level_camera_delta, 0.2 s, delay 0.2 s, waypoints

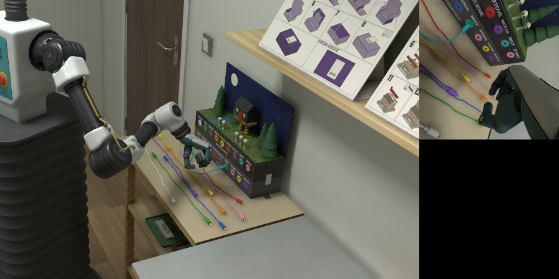R 36 952 1545, 10 90 -42, 91 8 40, 6, tips 17 31 104, 19 60 104, 6 43 73, -10 40 65, -21 39 59. Base. Camera 1067, 4 47 88, 100 -8 0

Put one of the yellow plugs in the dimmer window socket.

R503502503500500500504t500496502i498506502m500499501r500499501l500499501 B510496480
